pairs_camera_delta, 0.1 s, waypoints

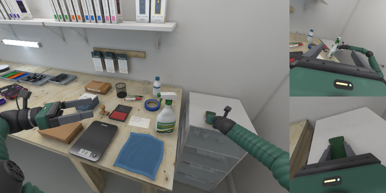R 438 133 798, 25 -2 97, 95 18 -25, 45. L -208 39 456, 92 -18 36, 40 32 -86, 110. Base. Head 23 36. Camera 1488, 0 -80 -59

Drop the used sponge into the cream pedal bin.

R: position x=+36 y=+9 z=-9 rotation rx=-0.2 ry=+0.1 rz=+0.1 grip=-2 | L: position x=+0 y=+0 z=+0 rotation rx=+0.1 ry=-0.1 rz=+0.0 | base forward=+0 left=+0 turn_left=+0.0
